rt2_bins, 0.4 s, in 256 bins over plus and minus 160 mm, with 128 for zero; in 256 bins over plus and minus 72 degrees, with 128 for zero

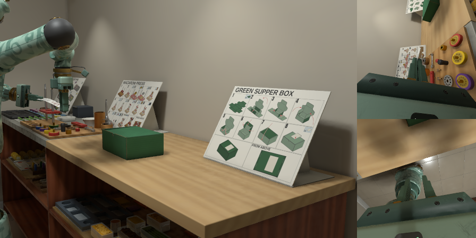R 349 -212 180, 0 0 -100, -5 -100 0, 30. L 381 282 182, 69 -71 -13, -8 10 -99, 0. Base. Camera -81 -1636 327, 56 82 -13, 83 -56 0

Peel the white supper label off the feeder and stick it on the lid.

0 128 128 128 128 128 128 186 128 128 128 128 128 128 255 129 43 127
